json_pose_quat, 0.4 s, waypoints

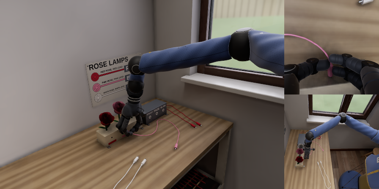R 911 -40 39, 4 20 -98, -27 95 18, 0, tips 0 -15 159, 15 3 159, -15 12 161. Base. Camera 126 243 583, 84 -39 -37, -44 -89 -6
{"arm": {"position": [0.911, -0.040, 0.039], "rotation": [0.032, -0.131, 0.986, 0.095], "gripper": 0.000, "thumb": [0.000, -0.015, 0.159], "index": [0.015, 0.003, 0.159], "middle": [-0.015, 0.012, 0.161]}, "base": [0.000, 0.000, 0.000]}

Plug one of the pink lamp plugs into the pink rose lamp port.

{"arm": {"position": [0.921, -0.037, 0.038], "rotation": [0.034, -0.132, 0.986, 0.095], "thumb": [0.000, -0.008, 0.156], "index": [0.015, 0.000, 0.157], "middle": [-0.015, 0.005, 0.158]}, "base": [0.000, 0.000, 0.001]}
